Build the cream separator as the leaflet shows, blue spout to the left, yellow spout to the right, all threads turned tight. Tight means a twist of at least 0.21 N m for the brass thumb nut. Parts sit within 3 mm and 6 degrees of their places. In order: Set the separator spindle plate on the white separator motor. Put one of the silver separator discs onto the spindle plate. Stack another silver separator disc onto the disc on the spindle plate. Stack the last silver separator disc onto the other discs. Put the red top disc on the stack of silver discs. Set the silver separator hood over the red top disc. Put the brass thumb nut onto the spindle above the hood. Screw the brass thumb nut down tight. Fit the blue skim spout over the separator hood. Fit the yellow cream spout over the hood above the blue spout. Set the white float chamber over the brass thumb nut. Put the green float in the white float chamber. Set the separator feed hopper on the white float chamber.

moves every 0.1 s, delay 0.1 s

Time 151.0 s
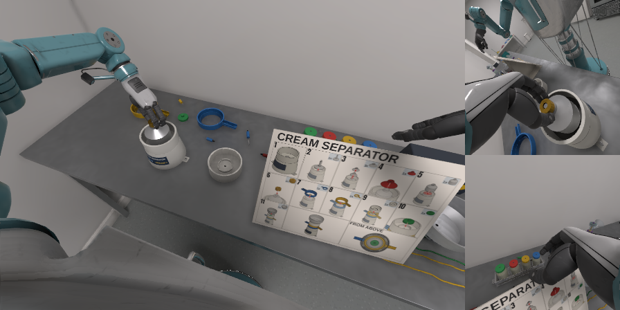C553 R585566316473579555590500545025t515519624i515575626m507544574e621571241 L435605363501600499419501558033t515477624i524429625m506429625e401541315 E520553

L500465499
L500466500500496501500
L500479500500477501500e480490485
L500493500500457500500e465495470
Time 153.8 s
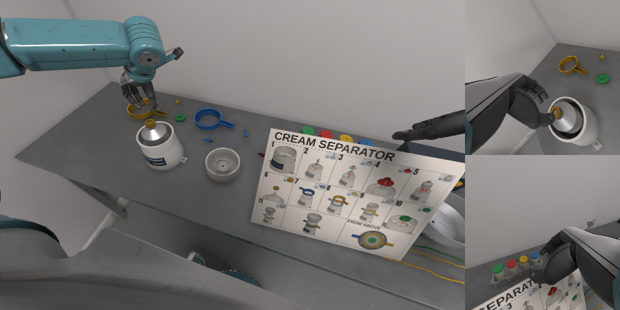C553 R585566316473579555590500545025t515519624i515575626m507544574e621571242 L435590363500600500590499457033t515477624i524429625m506429625e397531311 E520553

B498499447
B498499439
B498499433
B498499430
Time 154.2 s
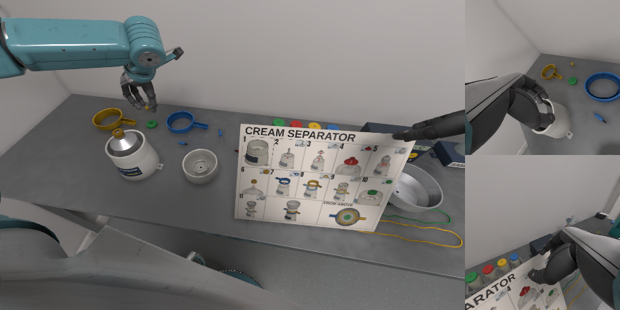C553 R585566316473579555590500545025t515519624i515575626m507544574e620571244 L435590363500600499590500457033t515477624i524429625m506429625e395531310 E520553

B498499430
B499499433
B499499440
B499499449
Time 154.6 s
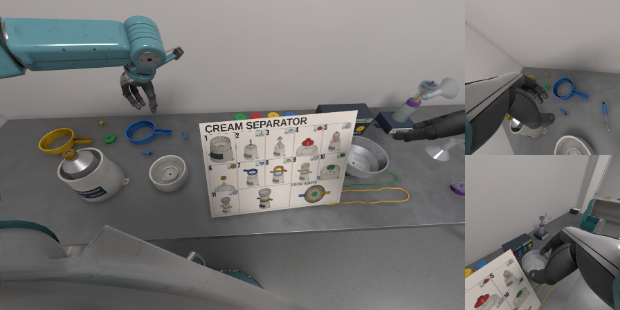C553 R585566316472579555590500545025t515519624i515575626m507544574e620571244 L435590363500600499590500457033t515477624i524429625m506429625e395531310 E520553

B499499460
B499500473
B499500487
hold
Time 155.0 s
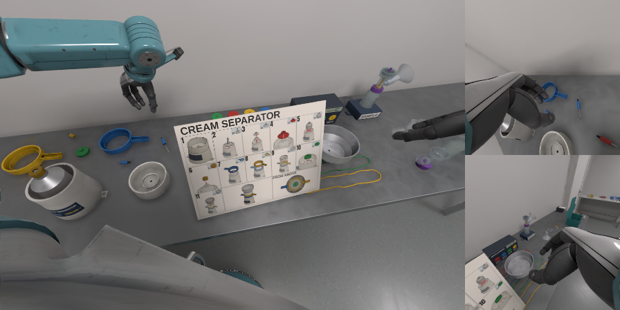C553 R585566316472579555589500545025t515519624i515575626m507544574e621571241 L435590363500600499590500457033t515477624i524429625m506429625e397531312 E520553

hold
hold
hold
hold
Lt500503501i500495500m500499500
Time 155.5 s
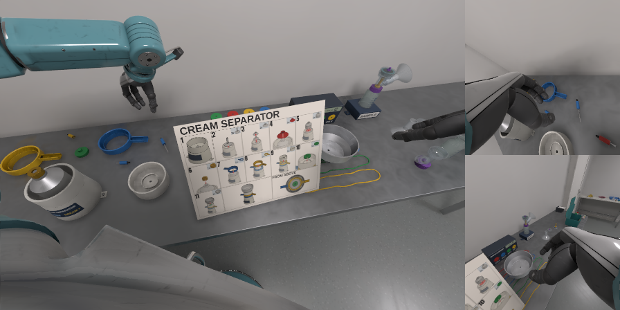C553 R585566316473579555590500545025t515519624i515575626m507544574e621571241 L435590363500600500590500457033t515477624i524429625m506429625e398531313 E520553

Lt500519502i500477499m500487501
Lt499539497i499462494m499465496
Lt500549486i497451483m498451487
Lt498539483i497466485m498457484
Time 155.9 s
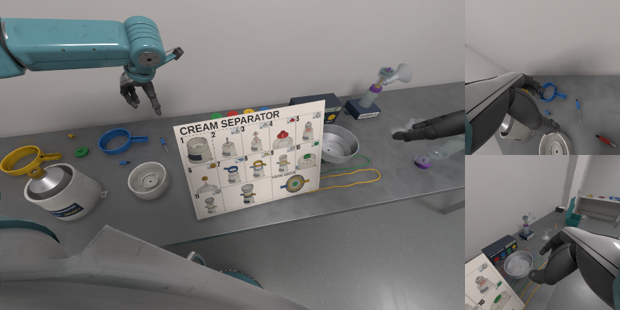C553 R585566316473579555590500545025t515519624i515575626m507544574e621571241 L435590363500600500590500457087t515504625i524399622m506405624e398531313 E520553

Lt498523485i498479488
Lt501510492m499489493
Lt502504496
Lt502499500i500502501m500501501
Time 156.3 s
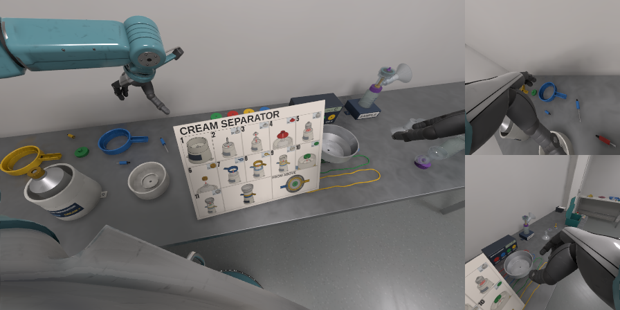C553 R585566316473579555590500545025t515519624i515575626m507544574e621571241 L435590363500600500590500457096t514536608i521371608m504371609e398531313 E520553

L492503501502496499500t500496503m500500501
L481506502505490498500t500493505i500506504m500503501
L473510503507486497500t500498502i500503502m500503502
L470512504508484497500t500497502m500502501
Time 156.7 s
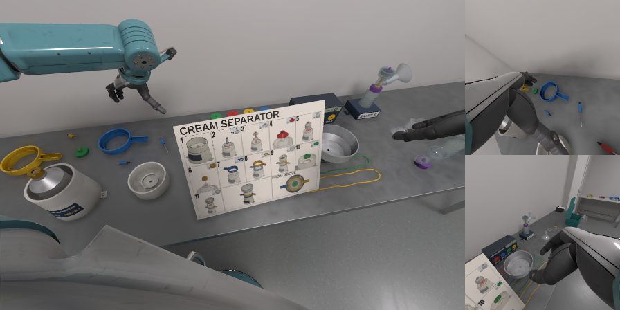C553 R585566316473579555590500545025t515519624i515575626m507544574e621571241 L430592364502600504594500466096t515531611i521375610m504372610e395532311 E520553

L470514503509483498500t500502498i500499499m500499500
L471515503509483499500t500499501i500499500m500499500
L472516503509483499500t500492505i500506504m500503502
L473518503509484500500t500502499i500499499m500500501
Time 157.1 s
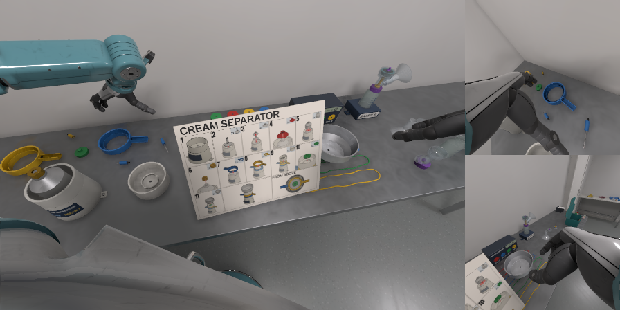C553 R585566316473579555590500545025t515519624i515575626m507544574e621571241 L417598366502598518600500490096t515531611i521375610m504373611e390536306 E520553

L473519503509484500500t499500500i500501500m500501500
L475520503509483501500t500494503i500504502m500503501
L476520503509483501500t500501500i500500501m500502501e501504501
L476521503509484502500t500498501i500500501
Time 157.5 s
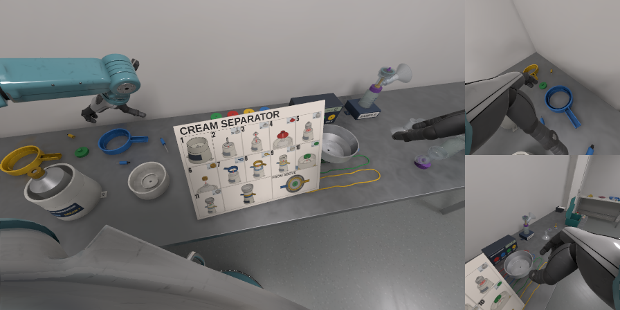C553 R585566316473579555590500545025t515519624i515575626m507544574e621571241 L405607367496595531599500515096t515526614i521379613m504376612e388540304 E520553

L477522503509484502500t500505497i500497499m500498500
L478523503508484503500m500499500
L482520504507486503500t500503499m500500501e505522503
L486516503506489503500e501533496
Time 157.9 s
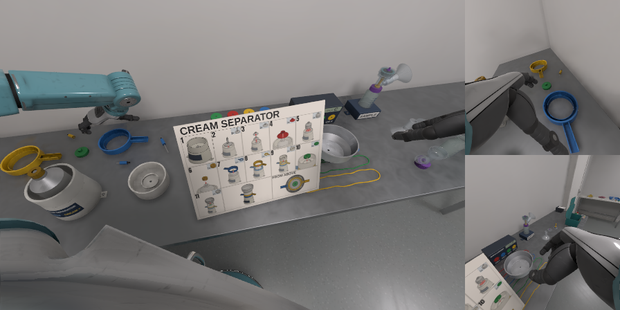C553 R585566316473579555590500545025t515519624i515575626m507544574e621571241 L395616369483590540592500538096t515530612i521376612m504375613e390543306 E520553

L487515502505490503500e501536493
L486516503506489503500e505537494
L485520504507487503500e510541494
L485524504507486504500e516543496
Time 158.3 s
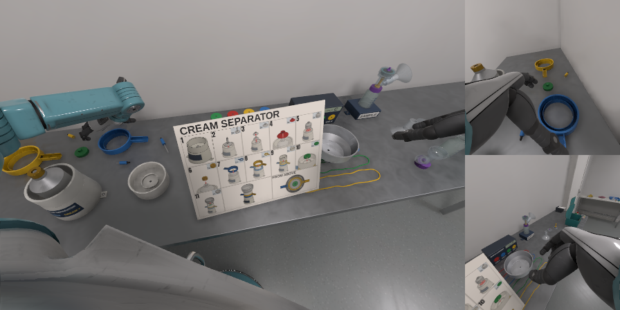C553 R585566316473579555590500545025t515519624i515575626m507544574e621571241 L389622371473586544585500553096t515531612i521376612m504375614e391557304 E520553

L486525504505488504500e520536499
L490521503503491503500e518525501
L496511502502495502500
hold
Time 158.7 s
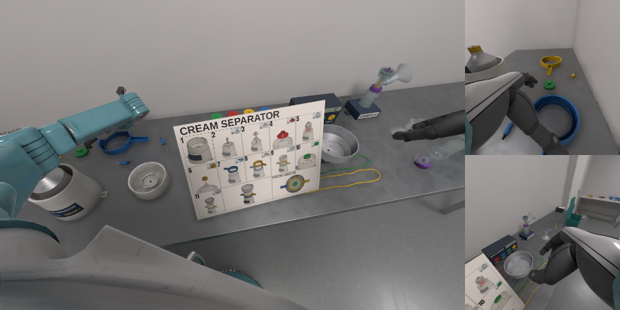C553 R585566316473579555590500545025t515519624i515575626m507544574e621571241 L383632372462582543575500566096t515531612i521376612m504375614e399572304 E520553

hold
L500500500
L499502501
L498509503500501500500
L498515506
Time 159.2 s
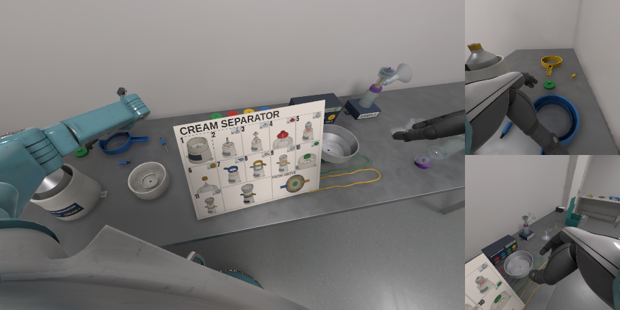C553 R585566316473579555590500545025t515519624i515575626m507544574e621571241 L383632372461581544575500566096t515531612i521376612m504375614e400573304 E520553

L496519506
L496519506
L497516504
L498511503
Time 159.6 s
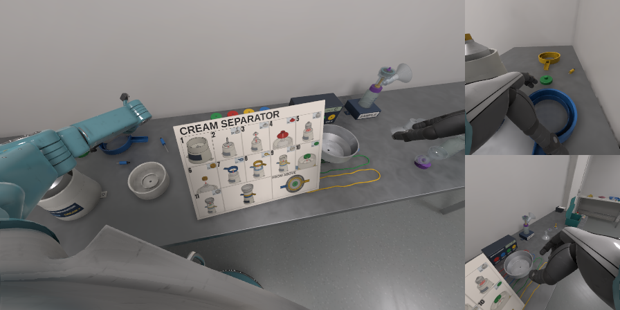C553 R585566316473579555590500545025t515519624i515575626m507544574e621571241 L381640375461581544575500566096t515531612i521376612m504375614e404576306 E520553

L498507502
L498505502
hold
hold
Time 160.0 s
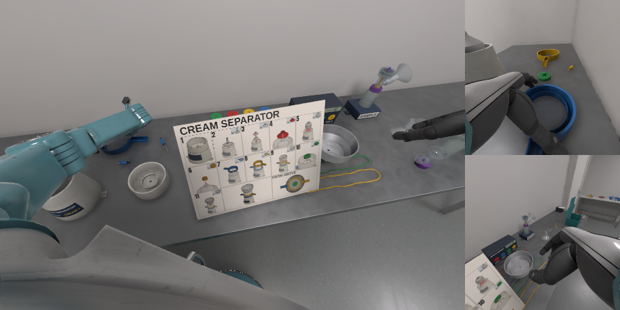C553 R585566316473579555590500545025t515519624i515575626m507544574e621571241 L380643376461581544575500566096t515531612i521376612m504375614e407578307 E520553

Lt500499500i500502501m500502501
Lt500495503i500505504m500506504
Li500505504
Li500505504m500505504
Li500506504m500505504
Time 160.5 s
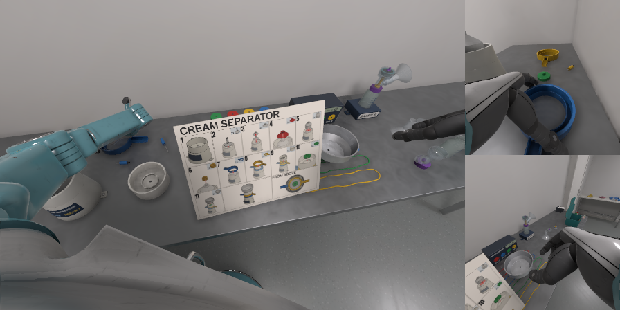C553 R585566316473579555590500545025t515519624i515575626m507544574e621571241 L380643376461581544575500566096t515527614i521380615m504380617e408578307 E520553

Lt500499501i500506504m500505504
Lt500498501i500506503m500506503
Lt500496502i500506503m500506503
Lt500495502i500501500m500506503
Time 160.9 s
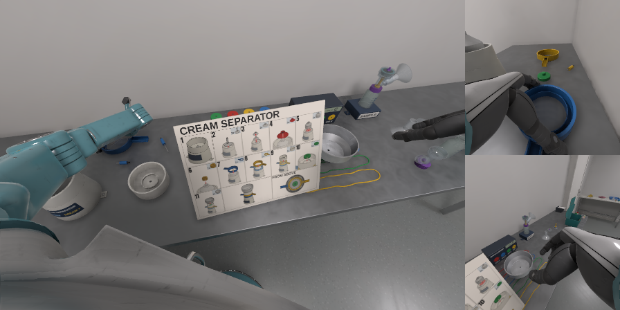C553 R585566316473579555590500545025t515519624i515575626m507544574e621571241 L380643376461581544575500566096t515525616i521386620m504386621e408578307 E520553

Lt500499501i500499500m500505503
Lt500496502i500503501m500501500
Lt500489504i500509503m500504500
Lt500481506i500513504m500507500
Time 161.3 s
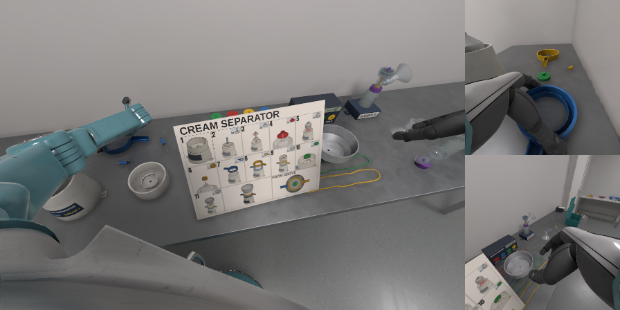C553 R585566316473579555590500545025t515519624i515575626m507544574e621571241 L380643376461581544575500566096t515522618i521388620m504389623e408578307 E520553

L500501500m500508501
Lt500482505i499514505m500510502
hold
Li499515505m500511502
hold
L501492500
L502480500
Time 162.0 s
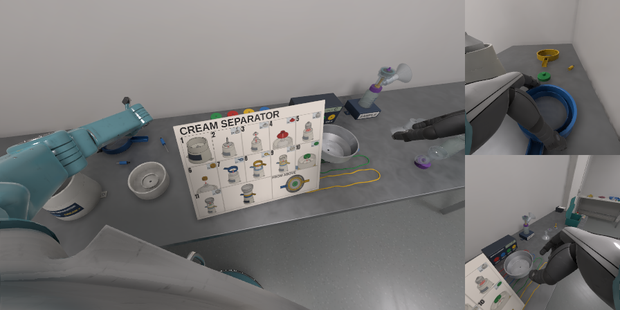C553 R585566316473579555590500545025t515519624i515575626m507544574e621571241 L380643376461581544575501566096t516518619i522387620m504388623e408578307 E520553

L506468499501505499500
L512460496501512499500
L516457494500516500500t499484504i499516505
L518457494500518500500e471474488
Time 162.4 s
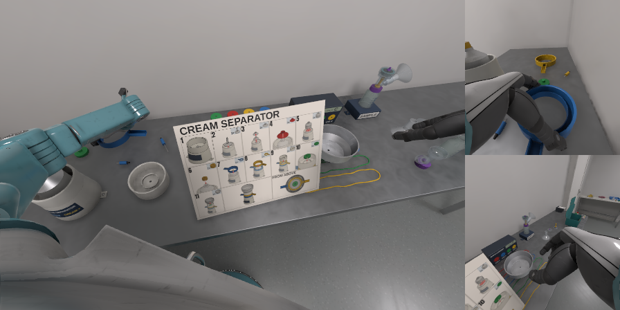C553 R585566316473579555590500545025t515519624i515575626m507544574e621571241 L383631375466581548581499559096t516518619i521388621m504388623e398573303 E520553

L520458495500518500500
L521458495500518500500
L522459494499518500500
L523460494499518500500t498485504
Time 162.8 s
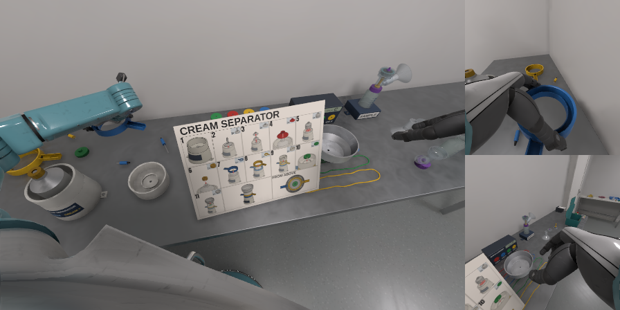C553 R585566316473579555590500545025t515519624i515575626m507544574e621571241 L392613373479581555593500536096t515518619i521388621m504388623e387562298 E520553

L524461494500518500500
L525461494500518500500
L527462494500518500500
L528464493500518500500
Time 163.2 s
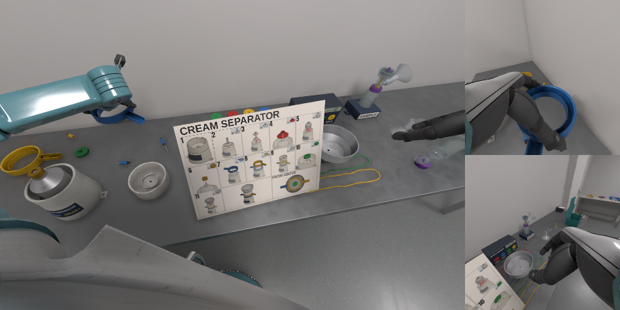C553 R585566316473579555590500545025t515519624i515575626m507544574e621571241 L403596371494581559600500510096t515519619i521388621m504389623e382554294 E520553

L530466493500518500500
L531467493500518500500
L533469493500518500500
L535472492500518499500
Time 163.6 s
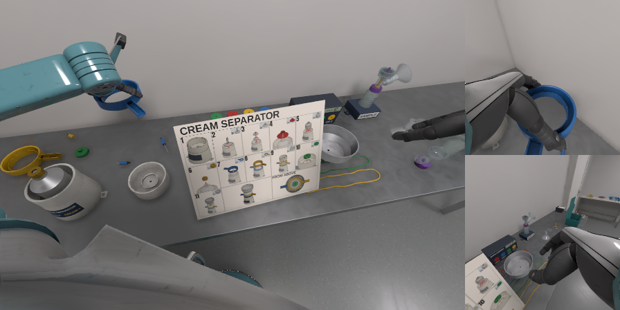C553 R585566316473579555590500545025t515519624i515575626m507544574e621571241 L417581368510581558598501483096t515519619i521388621m504389623e380549293 E520553

L538476492500518499500e504498507
L540479492500517500500e508501512
L541484492500517500500t499486504i499517505m501512502
L541488492500517500500
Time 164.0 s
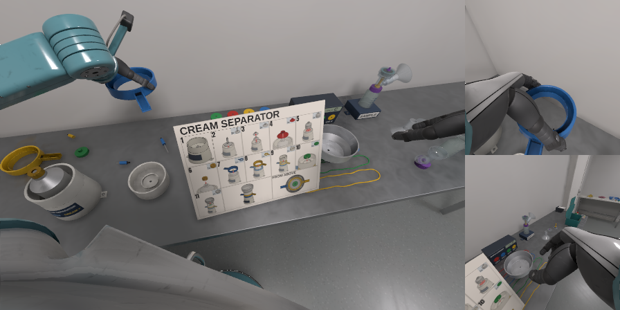C553 R585566316473579555590500545025t515519624i515575626m507544574e621571241 L434570364525581554591501457096t515519619i521388621m504389623e382548296 E520553

L535493492500515500500
L527496494500511500500
L516498497500507499500
L507499499
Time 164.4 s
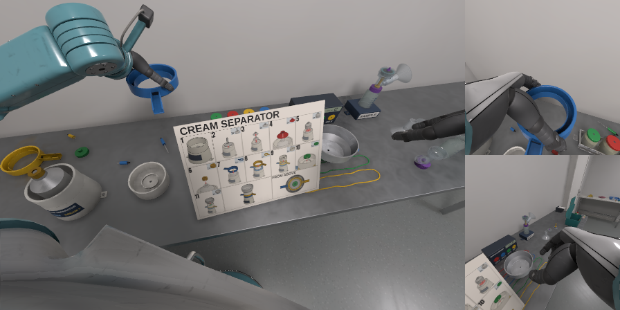C553 R585566316473579555590500545025t515519624i515575626m507544574e621571241 L449566361535581547579501439096t515519619i521388621m504389623e387551302 E520553

hold
hold
hold
B499504504
B497512512
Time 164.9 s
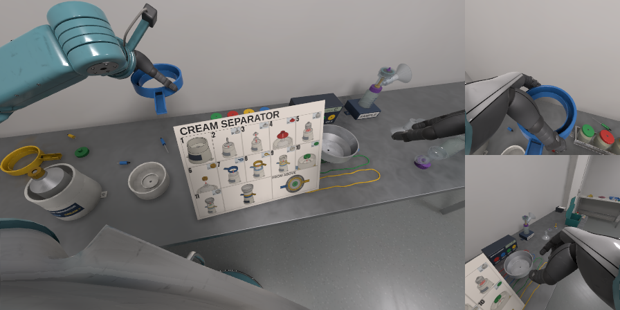C553 R585566316473579555590500545025t515519624i515575626m507544574e621571241 L451566361537581546578500437096t515519619i521388621m504389623e388552302 E520553

B494523523
L496501500t500486504 B491534533
B488543542
B486550549
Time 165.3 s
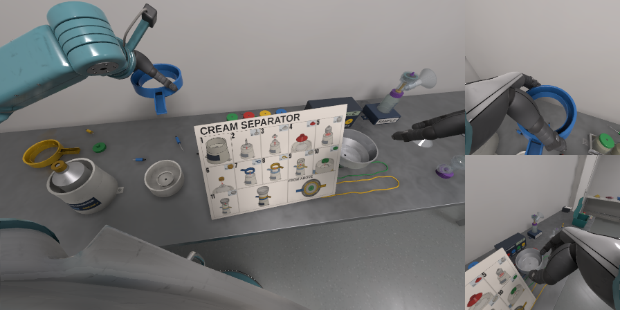C553 R585566316472579555589500545025t515519624i515575626m507544574e621571241 L451566361537581546578500437096t515519619i521388621m504389623e387552302 E520553

B484555554
B483559558
B482561560
B482560560
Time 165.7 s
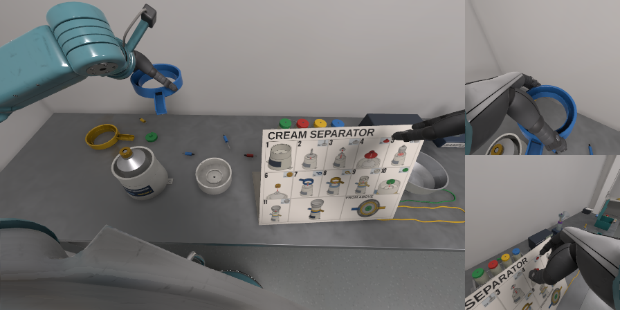C553 R585566316472579555589500545025t515519624i515575626m507544574e621571241 L451566361537581546578500437096t515520619i521388621m504389623e387551302 E520553

B483558558
B485554553
B487548547
B489540540
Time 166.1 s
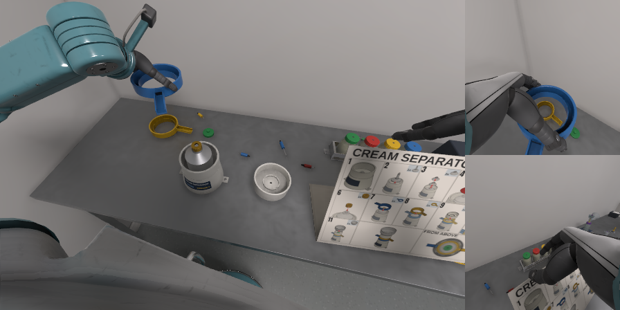C553 R585566316473579555590500545025t515519624i515575626m507544574e621571241 L451566361537581546578500437096t515520619i521388621m504389623e388551302 E520553

Lt499487503 B491531531
B494521521
B497510510
hold
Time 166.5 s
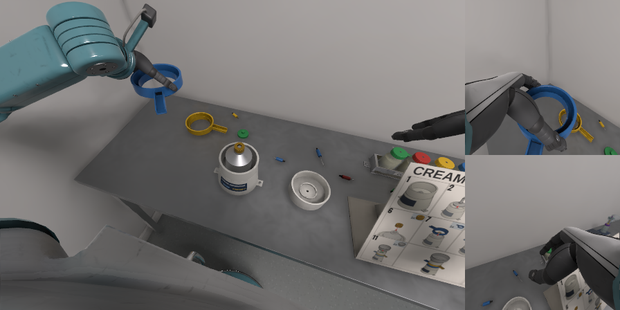C553 R585566316473579555590500544025t515519624i515575626m507544574e622571241 L451566361537580546578500437096t515519619i521388621m504389623e388551302 E520553

hold
hold
hold
hold
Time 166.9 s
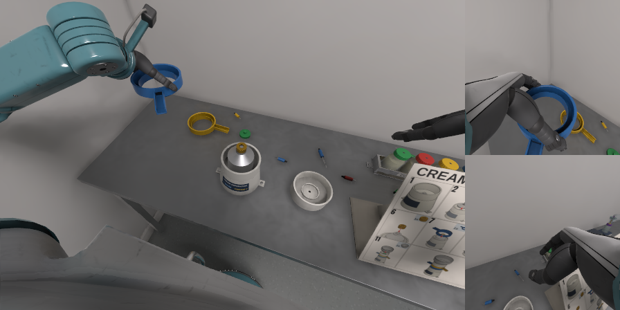C553 R585566316473579555590500545025t515519624i515575626m507544574e621571241 L451566361537581546578500437096t515519619i521388621m504389623e387552302 E520553

hold
L502500499500501500500
L507501497500508500500
L512503495500515500500i499518505m500512502
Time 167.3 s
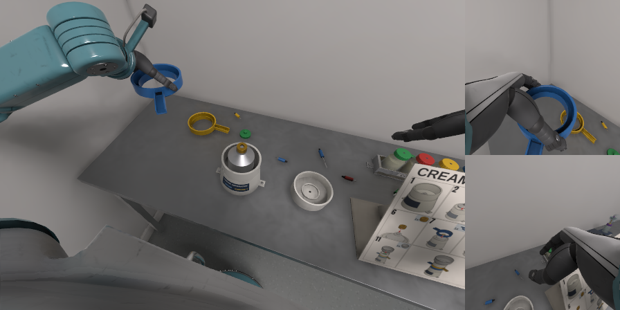C553 R585566316473579555590500545025t515519624i515575626m507544574e621571241 L451566361537581546577500437096t515519619i521388621m504389623e387552302 E520553

L515504493500518500500
L517504493500519500500
L517504493500519500500
L516505494500518500500
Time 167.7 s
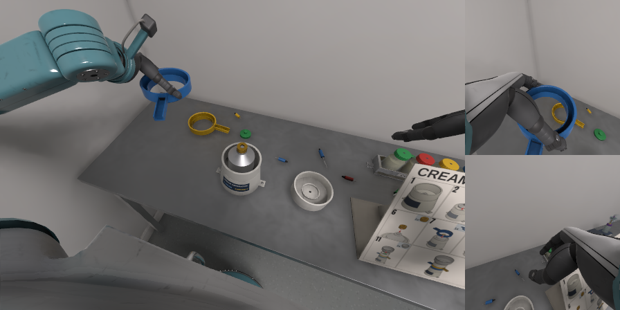C553 R585566316473579555590500545025t515519624i515575626m507544574e621571241 L458568358547581535559500420096t515519619i521388621m504389623e384550298 E520553

L516505494500518500500
L517506494500519499500
L516506494500519499500
L516506494500519500500
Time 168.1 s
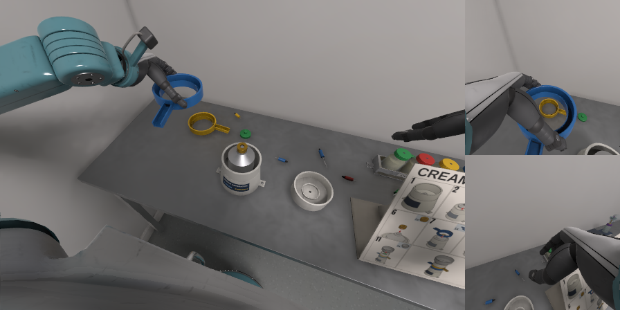C553 R585566316473579555590500545025t515519624i515575626m507544574e621571241 L466570355555581521535501406096t515519619i521388621m504389623e381548295 E520553

L516507494500518500500
L517507494500518500500
L517507494500519500500
L516508495499519500500
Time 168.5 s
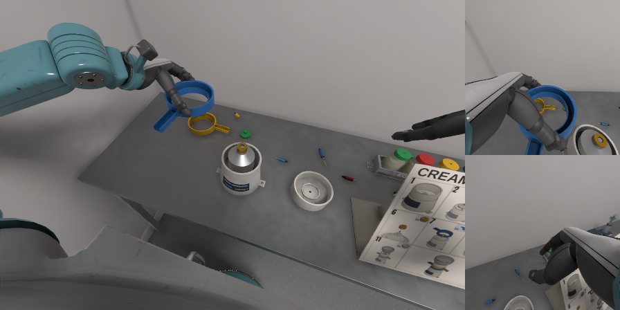C553 R585566316473579555590500545025t515519624i515575626m507544574e621571241 L473573352559581505508501400096t515519619i521388621m504389623e381549294 E520553

L516508495499518500500
L517508494500518500500t498488503i499519505m501513502
L517508494500519500500
L516509495500519500500
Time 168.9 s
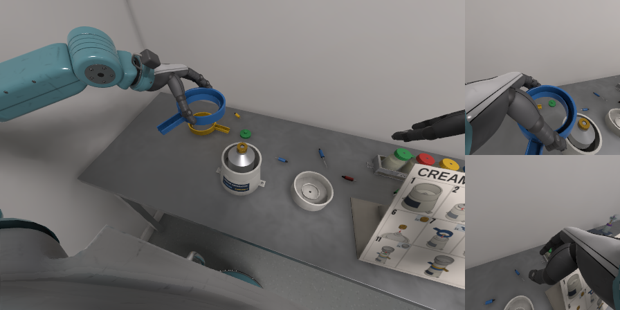C553 R585566316473579555590500545025t515519624i515575626m507544574e621571241 L480577349558581488480500402096t515519619i521388621m504389623e383552297 E520553

L516509495500519500500
L517509494500519499500e513509512
L517509494501518499500
L517509494501518500500
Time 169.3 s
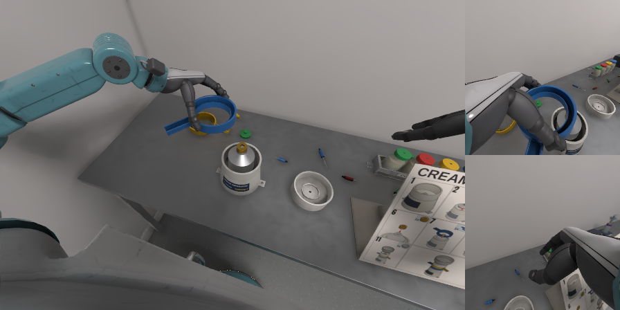C553 R585566316473579555590500545025t515519624i515575626m507544574e621571241 L487580346552581472453500412096t515519619i521389621m504389623e388556302 E520553

L517510494500519501500
L517510495500519500500
L516510495500518500500
L516510494500518500500
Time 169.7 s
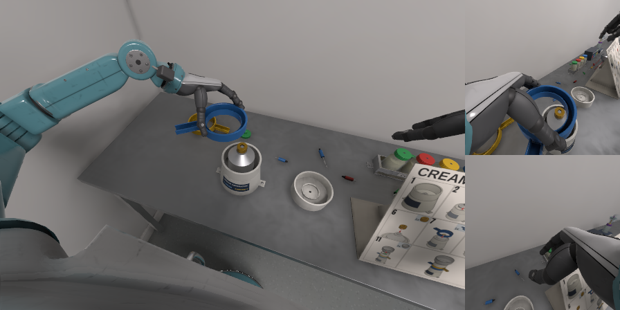C553 R585566316473579555590500545025t515519624i515575626m507544574e621571241 L494585343543581459430500428096t515519619i521389621m504389623e396562308 E520553

L516511494500519500500
L516512494501519500500
L516512495501518500500
L516512495500518500500
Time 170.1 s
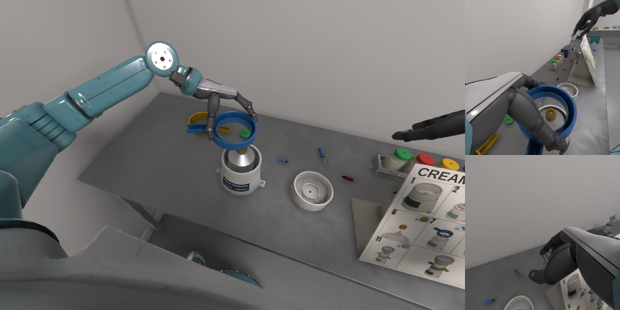C553 R585566316473579555590500545025t515519624i515575626m507544574e621571241 L501589340530581449413500450096t515519619i521389621m504389623e407567313 E520553

L514513495500517500500
L511514496500514500500
L506509498500508500500
hold
